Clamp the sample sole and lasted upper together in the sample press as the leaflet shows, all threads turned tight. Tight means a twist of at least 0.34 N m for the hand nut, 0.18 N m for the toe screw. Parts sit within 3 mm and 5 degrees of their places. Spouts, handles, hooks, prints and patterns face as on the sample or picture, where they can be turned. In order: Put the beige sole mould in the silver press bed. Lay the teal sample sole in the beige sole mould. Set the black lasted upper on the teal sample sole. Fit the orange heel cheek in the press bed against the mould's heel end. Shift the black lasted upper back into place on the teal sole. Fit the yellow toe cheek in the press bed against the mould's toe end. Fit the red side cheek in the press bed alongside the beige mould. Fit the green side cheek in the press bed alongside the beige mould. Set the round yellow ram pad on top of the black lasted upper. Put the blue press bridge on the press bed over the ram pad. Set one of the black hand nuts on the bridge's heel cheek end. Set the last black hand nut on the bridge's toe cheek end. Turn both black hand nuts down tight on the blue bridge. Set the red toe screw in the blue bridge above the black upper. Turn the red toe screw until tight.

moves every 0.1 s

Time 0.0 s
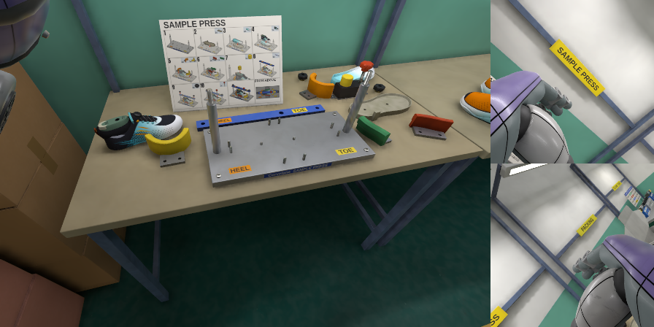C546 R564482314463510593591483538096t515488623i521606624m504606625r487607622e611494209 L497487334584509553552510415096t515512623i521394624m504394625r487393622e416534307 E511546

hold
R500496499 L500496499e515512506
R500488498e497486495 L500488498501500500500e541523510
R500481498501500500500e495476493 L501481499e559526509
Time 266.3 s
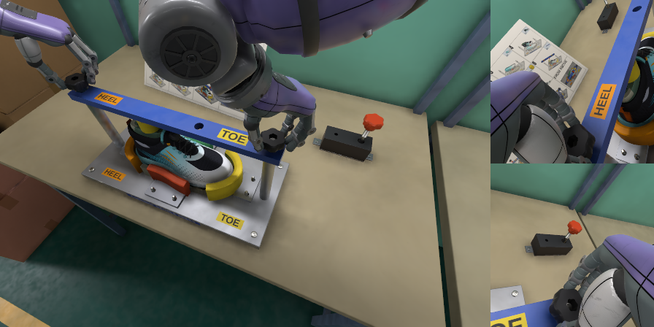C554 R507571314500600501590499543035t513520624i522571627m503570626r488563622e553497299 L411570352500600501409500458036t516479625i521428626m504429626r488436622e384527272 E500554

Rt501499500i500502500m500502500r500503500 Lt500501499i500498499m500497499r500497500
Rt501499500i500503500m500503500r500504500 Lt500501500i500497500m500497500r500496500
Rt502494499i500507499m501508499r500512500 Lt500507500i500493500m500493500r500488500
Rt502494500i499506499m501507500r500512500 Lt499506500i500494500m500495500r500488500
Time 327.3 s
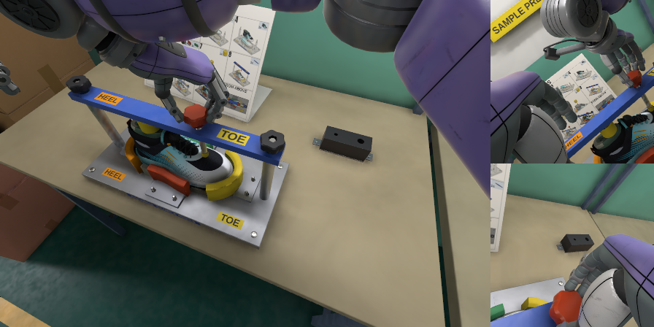C554 R475568327500600501594499535037t513519624i522571625m505572625r487566621e522512302 L419547304519594528446534423055t515488625i521418626m504418625r487418622e373538209 E500554

hold
hold
R500503499t504522495i499486497m500493498
R500503498499498500500t499500500i500499500m500499500
R500503498499488500500t500499500i500501500m500501500r500501500
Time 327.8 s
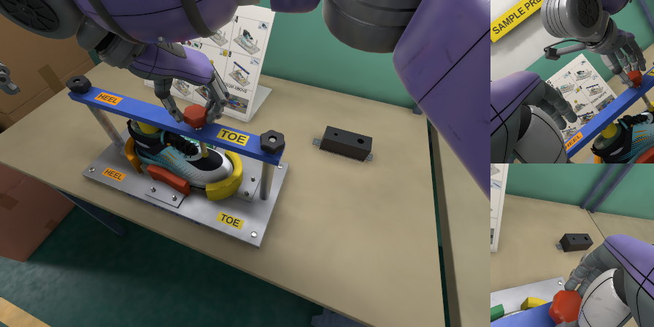C554 R475568327500600501593499536039t514518624i522572625m504573625r487566621e522512302 L419547304519594528446534423055t515488625i521418626m504418625r487418622e373538209 E500554

R500503498499474500500t499499500i500501500m500502500r500502500e516491502
R500502499499459500500t499499500i500502500m500502500r500503500
R501502499499450500500t499498500i500502500m500503500r500504500
R501502499499446500500t499492499i499508500m500508500r500512500
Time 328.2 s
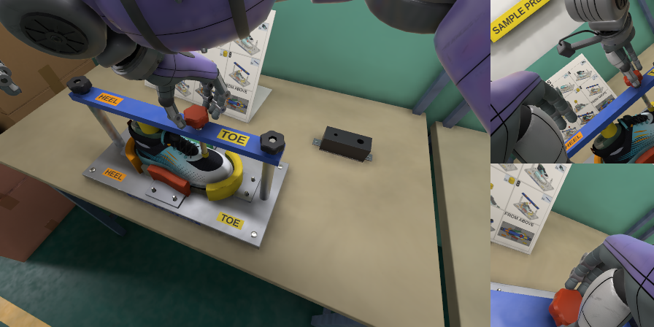C554 R475570327500600500565500576044t514516625i522575625m504575625r487569621e532509303 L419547304519594528446534423055t515488625i521418626m504418625r487418622e373538209 E500554

R501500500500445500500t500495500m500506501r500511500
R500499500500445500500t501498500i499504500m500502500r500508500e550507503
R500500500500446501500t501502500i500499500
R500500500499446501500t501502500
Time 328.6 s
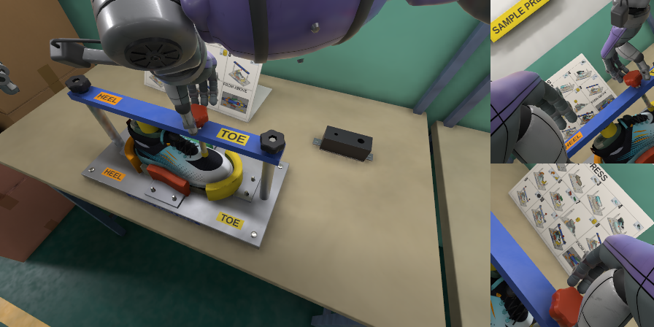C554 R474569326501600500493500600053t514512624i521581625m504580625r487580621e551510304 L419546304519594528446534423055t515488625i521418626m504418625r487418622e373538209 E500554

R501499500500446500500i500499500e547512495
R501500500500446500500
R500500500499448501500e531512494
R500500501499449501500
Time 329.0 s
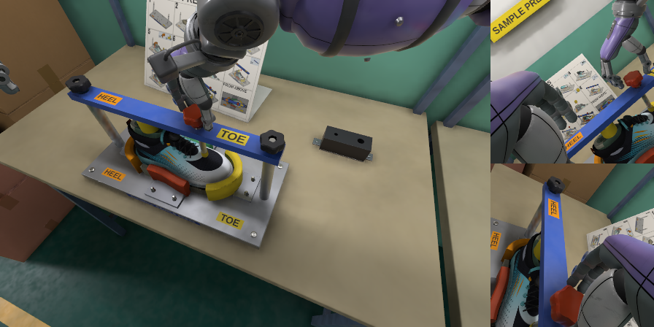C554 R475569326501600500427501568052t515513624i521580625m504580625r487580621e567515302 L419546304519594528446534423055t515488625i521418626m504418625r487418622e373538209 E500554

R500499502499451501500
R500500501499452500500e500529504
R500500501499453500500e489535507
R500501500500454500500
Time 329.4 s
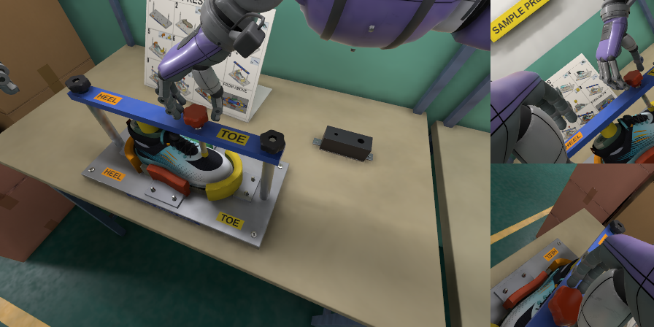C554 R475569326501600500400501507052t515513624i521580625m504580625r487580621e568525303 L419546304519594528446534423055t515488625i521418626m504418625r487418622e373538209 E500554

R499500500500458501500
R499500500500469501500
R500500500500484500500
hold
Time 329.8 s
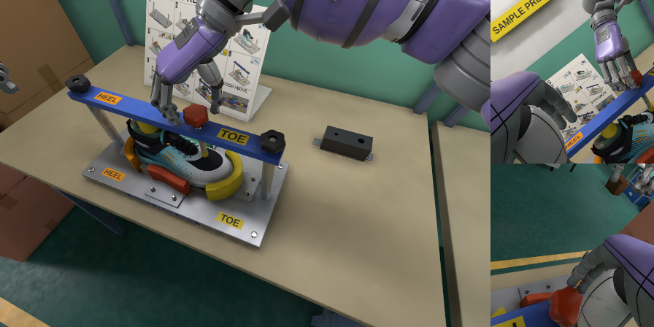C554 R475569326500600499407500463052t515513624i521580625m504580625r487580621e560531305 L419546304519594528446534423055t515488625i521418626m504418625r487418622e373538209 E500554

hold
R500500500500500500500
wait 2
R500501500t500505500i500496500m500496500r500496500
R501502500501502500500t500510500i500490500m500490500r500490500
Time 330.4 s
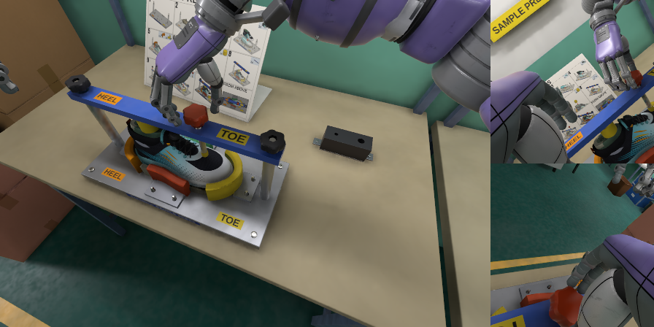C554 R475569326500600500407500463050t515514624i521579625m504579625r487579622e560531305 L419546304519594528446534423055t515488625i521418626m504418625r487418622e373538209 E500554

R501502500501513500500t500512500i500488500m500489500r500488500
R501501500500526500500t500507500i500494500m500489500r500489500e520490495
R501500501500538500500t502514497i499492498m500498499r500499500
R501501501500546500500t504531490i499483495m500495497
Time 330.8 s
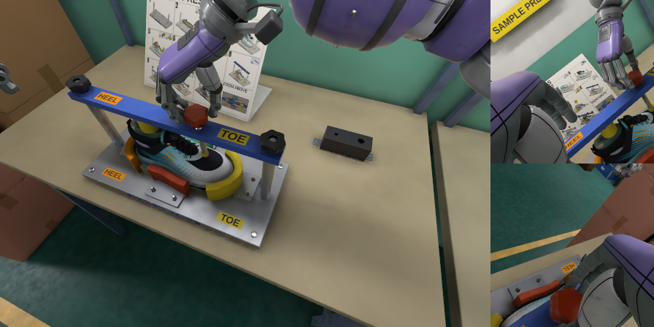C554 R475569326500600500400500494039t515519625i521574626m504573626r487567622e567528304 L419546304519594528446534423055t515488625i521418626m504418625r487418622e373538209 E500554

R501501500500548500500t505542483i499476492m500490495
R500500500500549500500t504540484i499475492e505484497
R499500500500550500500t504541484i499471492m500485496r500497500e495491501
R499500501500553501500t504540484
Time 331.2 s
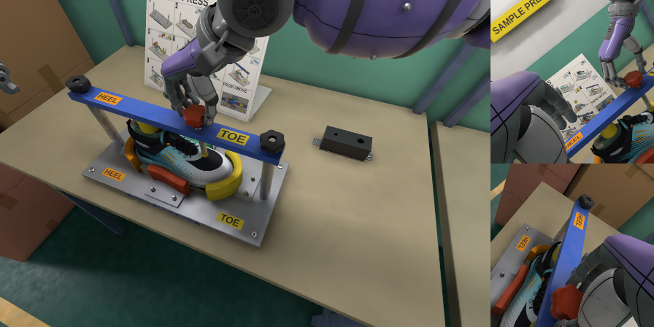C554 R475569326501600500418501558037t515522624i521575625m504574625r487569622e569522302 L419546304519594528446534423055t515488625i521418626m504418625r487418622e373538209 E500554

R499500501500555501500
R499500501500556500500
R500500501500556500500e454488507
R500500502500556500500e449485504
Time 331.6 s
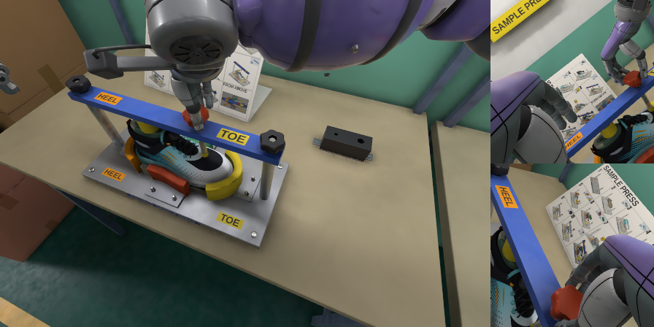C554 R475569326500600500482500598037t515521624i521574626m503573625r487567622e556518305 L419546304519594528446534423055t515488625i521418626m504418625r487418622e373538209 E500554

R500500502500556499500e446482500
R500500501500555499500e446475494 Le500499499
R500500502500555499500e449482492
R501500502500556500500
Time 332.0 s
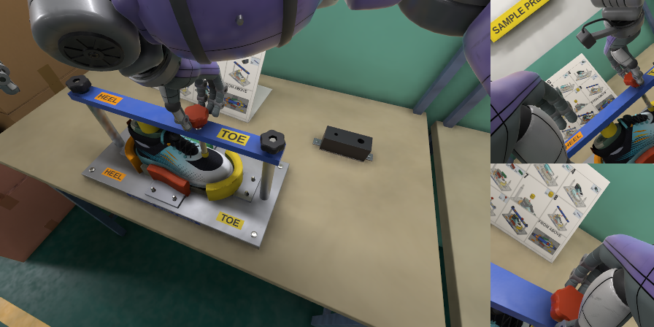C554 R475569326500600500555500584037t514521624i521573626m503572625r487567622e535510304 L419547304519594528446534423055t515488625i521418626m504418625r487418622e373538209 E500554

R501500501500552500500t505542483i499473492m501487496e462508495
R501500501500543500500 Le500503501
R501499501500529500500e481501495
R501499501499515500500
